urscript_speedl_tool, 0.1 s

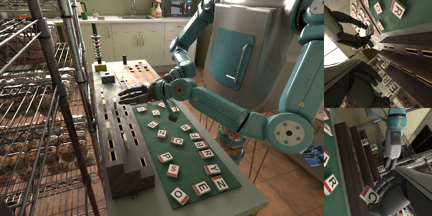R -51 393 701, -66 75 -2, -52 -48 -71, 28, tips 14 24 125, 21 67 125, 4 67 126. L -126 320 560, -96 21 -20, 16 -18 -97, 38, tips 15 -20 125, 22 -73 126, 4 -73 125. Base. Camera 501, 1 53 85, 100 -3 0

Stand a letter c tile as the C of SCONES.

speedl(in_tool([0.031, 0.066, -0.015, -0.39, -0.32, -0.30]), a=5) # right
rq_move(219) # right
set_thumb([0.000, 0.000, 0.000]) # right
set_index([0.000, 0.000, 0.000]) # right
set_middle([0.000, 0.000, 0.000]) # right
speedl(in_tool([0.066, 0.079, -0.065, 0.32, 0.51, 0.32]), a=5) # left
rq_move(154) # left
set_thumb([0.000, 0.000, 0.000]) # left
set_index([0.000, 0.000, 0.000]) # left
set_middle([0.000, 0.000, 0.000]) # left
set_base([0.000, 0.000, 0.00])
